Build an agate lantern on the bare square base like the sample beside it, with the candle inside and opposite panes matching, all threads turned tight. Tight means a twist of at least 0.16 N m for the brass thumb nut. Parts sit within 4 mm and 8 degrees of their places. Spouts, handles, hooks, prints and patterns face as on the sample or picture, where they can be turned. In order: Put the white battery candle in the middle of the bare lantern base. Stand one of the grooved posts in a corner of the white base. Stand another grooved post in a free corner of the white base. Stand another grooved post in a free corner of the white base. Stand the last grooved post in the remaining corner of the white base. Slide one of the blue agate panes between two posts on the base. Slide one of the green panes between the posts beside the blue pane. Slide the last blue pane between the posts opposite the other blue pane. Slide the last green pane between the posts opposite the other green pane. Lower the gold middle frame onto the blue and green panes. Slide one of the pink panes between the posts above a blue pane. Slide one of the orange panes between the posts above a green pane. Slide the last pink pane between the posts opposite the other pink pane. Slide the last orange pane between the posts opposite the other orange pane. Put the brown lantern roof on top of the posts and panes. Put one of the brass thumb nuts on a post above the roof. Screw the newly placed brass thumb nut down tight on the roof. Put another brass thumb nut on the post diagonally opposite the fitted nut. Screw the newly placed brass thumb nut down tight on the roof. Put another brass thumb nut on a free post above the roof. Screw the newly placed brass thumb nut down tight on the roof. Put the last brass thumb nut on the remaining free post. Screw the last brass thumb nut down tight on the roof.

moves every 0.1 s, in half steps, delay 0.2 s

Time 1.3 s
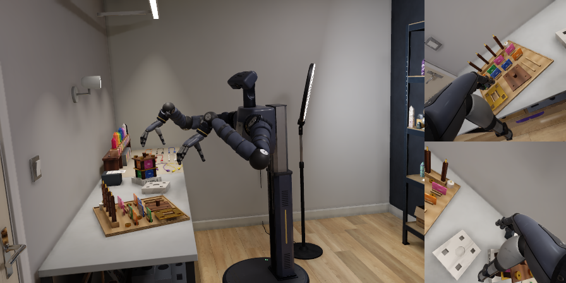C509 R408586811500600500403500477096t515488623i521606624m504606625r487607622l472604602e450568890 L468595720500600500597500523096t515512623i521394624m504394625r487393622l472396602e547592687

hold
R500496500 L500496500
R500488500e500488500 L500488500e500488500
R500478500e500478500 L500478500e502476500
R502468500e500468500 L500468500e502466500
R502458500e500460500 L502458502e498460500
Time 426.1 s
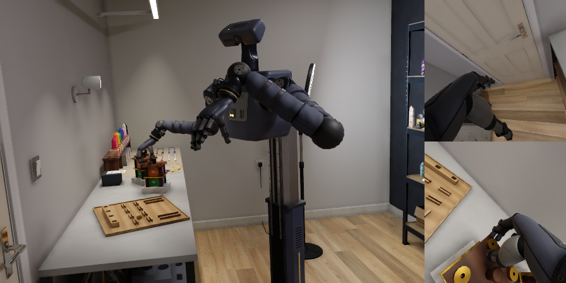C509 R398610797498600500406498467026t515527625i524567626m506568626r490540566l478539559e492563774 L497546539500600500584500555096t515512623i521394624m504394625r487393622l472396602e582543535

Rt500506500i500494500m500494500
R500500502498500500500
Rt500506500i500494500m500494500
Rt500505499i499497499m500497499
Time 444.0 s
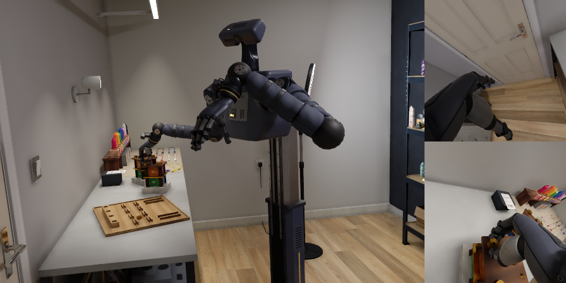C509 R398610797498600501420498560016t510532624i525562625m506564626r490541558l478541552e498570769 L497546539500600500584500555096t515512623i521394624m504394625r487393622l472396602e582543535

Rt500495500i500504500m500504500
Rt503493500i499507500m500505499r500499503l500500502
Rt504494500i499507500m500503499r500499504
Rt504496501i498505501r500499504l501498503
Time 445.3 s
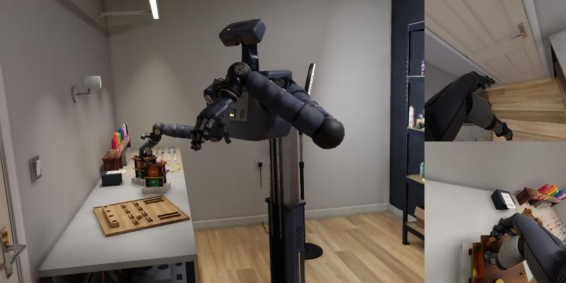C509 R398610797499600501420499560033t516523624i524571625m507571625r490540566l479539559e498570769 L497546540500600500584500555096t515512623i521394624m504394625r487393622l472396602e582543535

R504460450500488500500
R505482426500472500500e522496505
R507508410500456500500
R507520414500448500500
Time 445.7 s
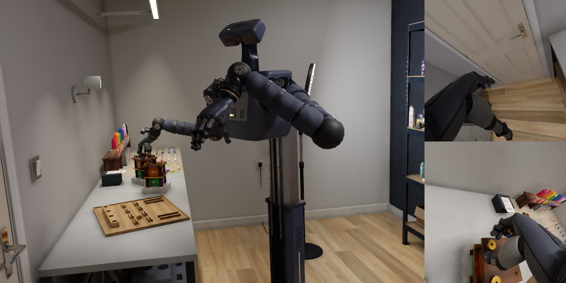C509 R399602789498600501416498555035t516521624i524572625m507571625r490540566l479539559e500569771 L497546540500600500584500555096t515512623i521394624m504394625r487393622l472396602e582543535

R505524426498444500500
R504524434498442500500
R504522438498442500500
R504520438500442500500
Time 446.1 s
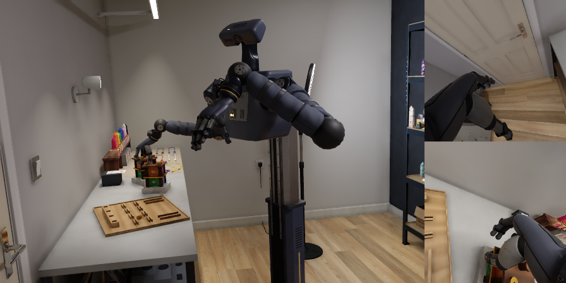C509 R400606771498600500402498518035t516521624i524572625m507572625r490540566l479539559e504567772 L497546539500600500584500555096t515512623i521394624m504394625r487393622l472396602e582543535

R504520438500444500500
R506522436498444500500
R506522436498444500500
R504520438500444500500
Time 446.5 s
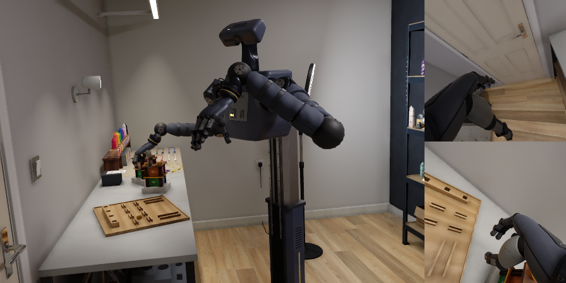C509 R401611757499600500403499475035t516521624i524572625m507572625r490540566l479539559e503564774 L497546539500600500584500555096t515512623i521394624m504394625r487393622l472396602e582543535

R504520438500444500500
R504520438498442500500
R504520436498442500500
R504520436500444502500
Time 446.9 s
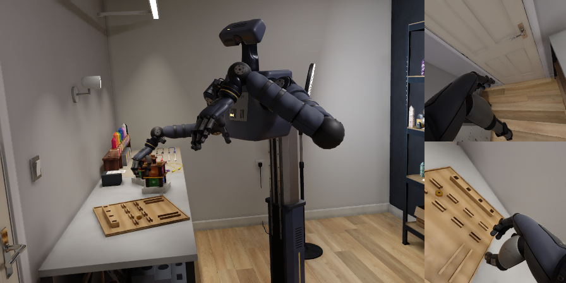C509 R402615743499600499423499436035t516521624i524572625m507572625r490540566l479539559e496562775 L497545540500600500584500555096t515512623i521394624m504394625r487393622l472396602e582543535

R504520438500444502500
R504520438500444500500
R504520436500444500500
R504520436500444500500
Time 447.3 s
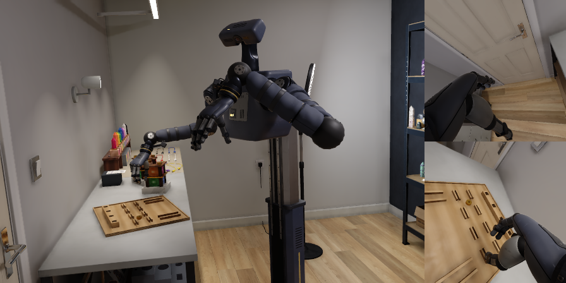C509 R403620729499600499457498410035t516521624i524572625m507572625r490540566l479539559e485562773 L497546539500600500584500555096t515512623i521394624m504394625r487393622l472396602e582543535

R504520438500444500500
R506520438498442500500
R506520436498442500500
R504520436500444500500
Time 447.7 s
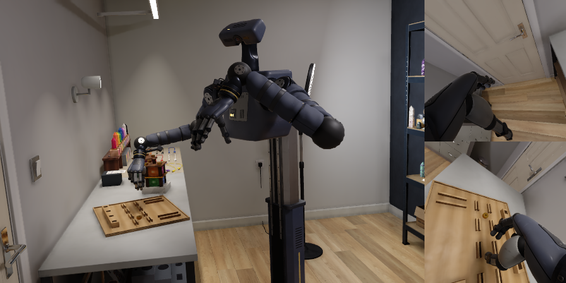C509 R404625715500600499499499400035t516521624i524572625m507572625r490540566l479539559e471564766 L497546539500600500584500555096t515512623i521394624m504394625r487393622l472396602e582543535

R504522434500444500500
R506524424500446500500
R506528418500448500500
R506532422500460500500
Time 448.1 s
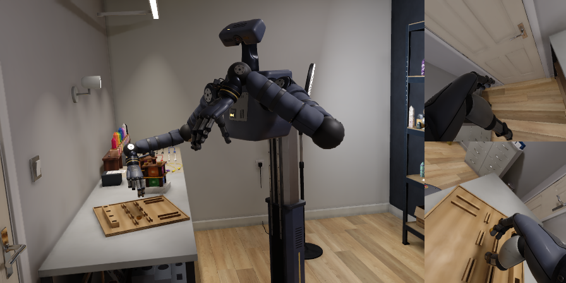C509 R405630701501600499541498409035t516521624i524572625m507572625r490540566l479539559e459569753 L497545540500600500584500555096t515512623i521394624m504394625r487393622l472396602e582543535

R505534432500474500500
R504532454500488500500
R503528476500496502500
R501516492
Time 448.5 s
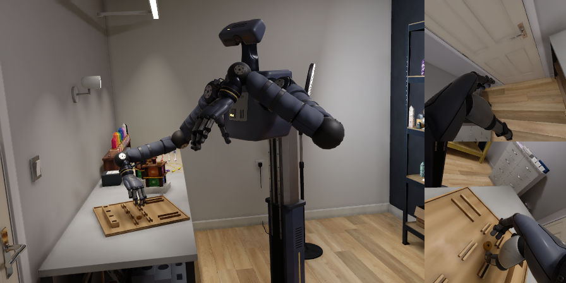C509 R407637685502600499564498423035t516521624i524572625m507572625r490540566l479539559e453573739 L497546539500600500584500555096t515512623i521394624m504394625r487393622l472396602e582543535

hold
hold
hold
R498510498498498500500
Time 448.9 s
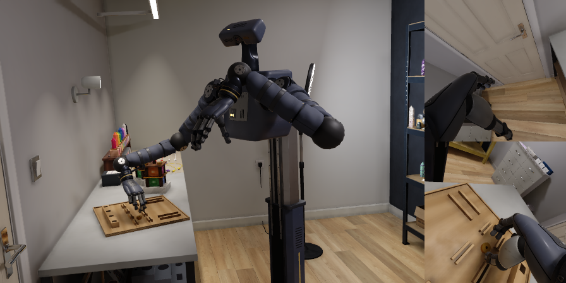C509 R407640683501600499565499424035t516521624i524572625m507572625r490540566l479539559e453574737 L497545540500600500584500555096t515512623i521394624m504394625r487393622l472396602e582543535

R498522498498496498500
R498530498
R498530498
R498526500
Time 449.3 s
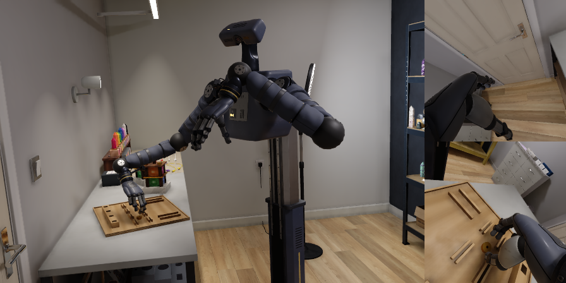C509 R407643683502600499566498425035t516521624i524572625m507572625r490540566l479539559e452575734 L497546539500600500584500555096t515512623i521394624m504394625r487393622l472396602e582543535

R500520500
R502510500
hold
hold
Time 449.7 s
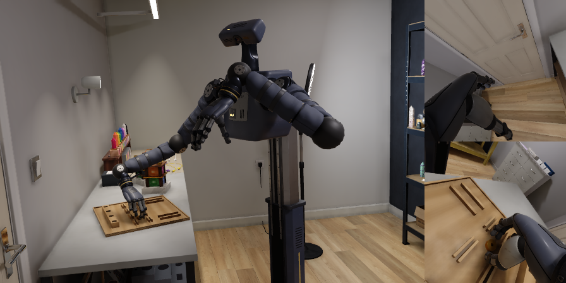C509 R406648683502600499566498425035t516521624i524572625m507572625r490540566l479539559e452576732 L497546539500600500584500555096t515512623i521394624m504394625r487393622l472396602e582543535

hold
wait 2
R498500502
hold
hold
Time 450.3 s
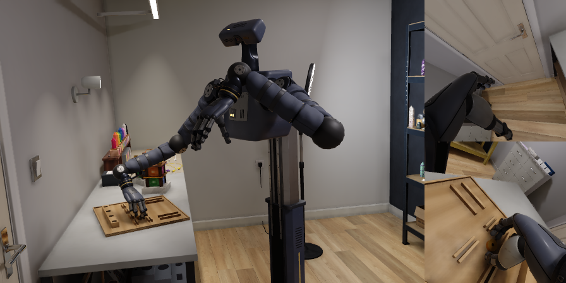C509 R406648683502600499566498425035t516521624i524572625m507572625r490540566l479539559e452576732 L497546539500600500584500555096t515512623i521394624m504394625r487393622l472396602e582543535

hold
Rt499509500i500493500m500492500
Rt499512500i500489500m500489500
Rt500508500i500492500m500493500
Rt501505499i500499500r500500499
Rt501508497i499499499m499498498r500500497l500501498
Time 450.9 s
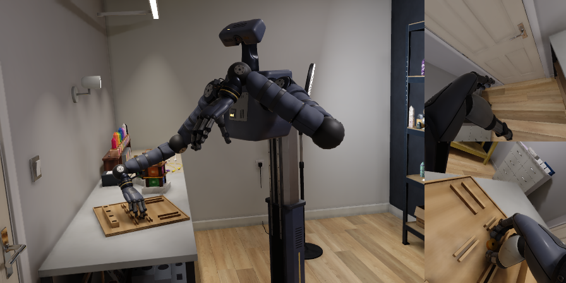C509 R406648683502600499566498425020t515529625i524564625m507564625r490540566l479539559e452576732 L497546539500600500584500555096t515512623i521394624m504394625r487393622l472396602e582543535

Rt501511497i499498499m499496498l501500497
Rt500509498i499496499r500500497l501501497
Rt500509498i499495499m500494498r500500497l501501497
Ri499494499r500500497
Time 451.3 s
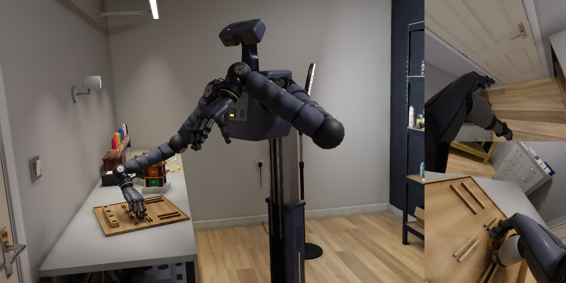C509 R406648683502600499566498425018t516531624i523565625m506565625r490540563l479539557e452576732 L497546539500600500584500555096t515512623i521394624m504394625r487393622l472396602e582543535

Rr500500497l500500498
Rm500494498r500500497l500500498
R500494500
R500488500t500510497r500501497l500501498
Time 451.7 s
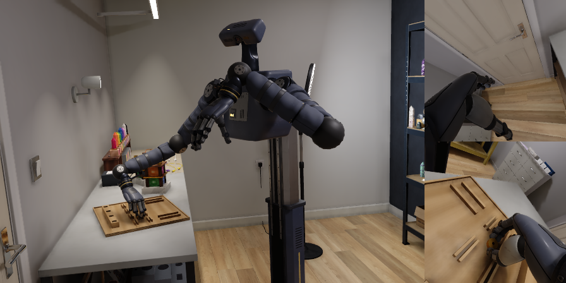C509 R406648683502600499566498425018t515531624i523564625m506564625r490540560l479540554e452576732 L497546539500600500584500555096t515512623i521394624m504394625r487393622l472396602e582543535

R500478502
R501468504
R502456516500502500500t500510497r499501499l500501499
R505448541500506500500
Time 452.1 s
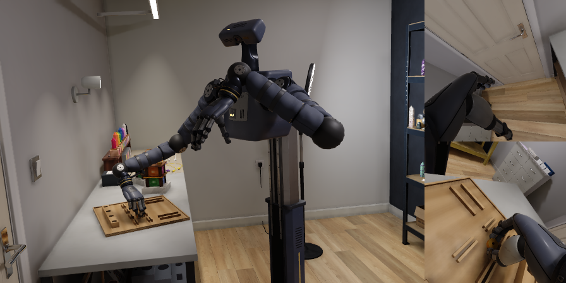C509 R406645683502600499566498425018t515531624i523564625m506564625r491541557l479541552e452575735 L497546539500600500584500555096t515512623i521394624m504394625r487393622l472396602e582543535

R508446567498514500500
R509452588498524500500r500502499l500500499
R510458600500532500500
R511464604500540500500
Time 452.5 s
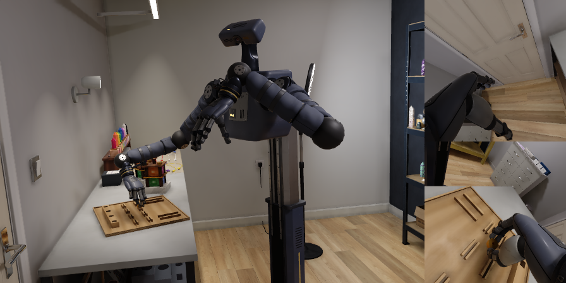C509 R407634694501600498560498420018t515531624i523563625m506564625r490542557l478542551e458570750 L497546539500600500584500555096t515512623i521394624m504394625r487393622l472396602e582543535

R511466604500546500500
R511464602500548498500
R511464602500548498500
R511466604500550500500
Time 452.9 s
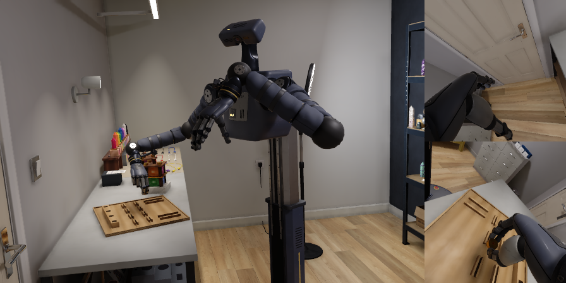C509 R409625717500600498532498405018t514531624i523563625m506564625r490543556l478542551e470560769 L497546540500600500584500555096t515512623i521394624m504394625r487393622l472396602e582543535

R511468604500550500500
R513466606502548500500
R511466606502548498500
R511466604500548498500
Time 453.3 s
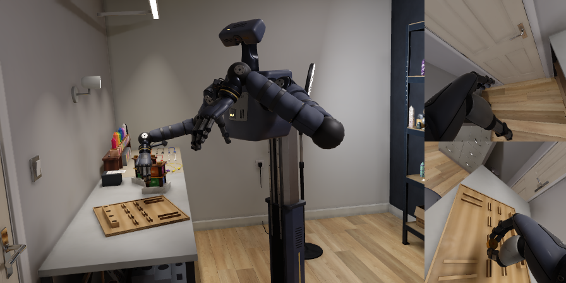C509 R412618739500600497495497400018t514531624i523563625m506564625r490543556l478542551e487555778 L497546540500600500584500555096t515512623i521394624m504394625r487393622l472396602e582543535

R511466604500548500500
R511466604502548500500
R511466604502548500500e542506499
R511466604500548498500e535508496
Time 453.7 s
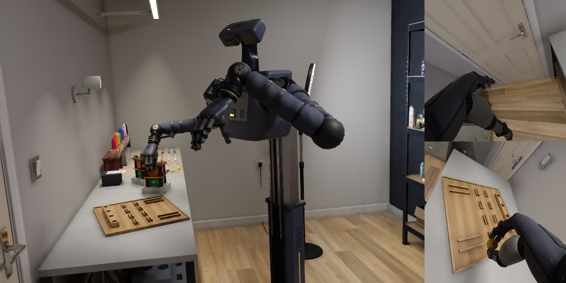C509 R414610762499600497459497409018t514531624i523563625m506564625r490543556l478542551e500554780 L497546539500600500584500555096t515512623i521394624m504394625r487393622l472396602e582543535

R511466602500548498500e525510495
R509466602502548500500e517510494
R509468602502544500500e508500499
R511472604502536498500t499509497e497484508
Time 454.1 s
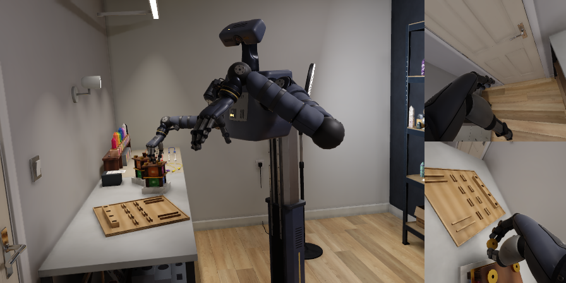C509 R416602785498600498429497430018t514531624i523563625m506564625r490543556l478542551e506556779 L497546540500600500584500555096t515512623i521394624m504394625r487393622l472396602e582543535

R510484598502526498500e487480510
R508504584500516500500e479484509
R505520559500508500500
R500528530502504500500
